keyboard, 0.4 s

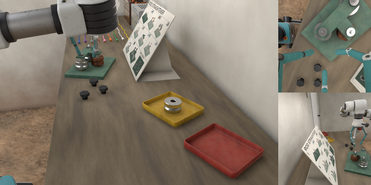R -204 352 1038, 0 100 0, 99 0 13, 64, tips 0 -38 199, 33 19 199, -33 19 199. Base. Camera 465, 0 46 89, 100 0 0

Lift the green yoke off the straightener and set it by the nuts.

> a22 w77 e12
